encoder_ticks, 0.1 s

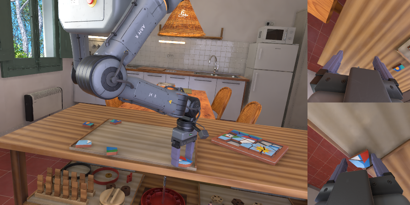R joints -44 -5 6 121 -4 -77 -90, 168 -263 34, 0 0 -100, 100 -7 0, 75. L joints 5 4 35 97 3 -104 -72, 389 495 133, 0 0 -100, -57 -82 0, 94. Torso joints 596. Base. Camera -488 -644 423, 75 62 -23, 65 -76 7
1545,1992,2118,3429,1997,1172,1029,75,2108,2096,2441,3152,2077,865,1233,94,596,0,0,2048

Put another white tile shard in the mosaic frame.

1544,1991,2118,3431,2000,1170,1032,57,2108,2096,2441,3152,2077,865,1232,94,596,0,0,2048
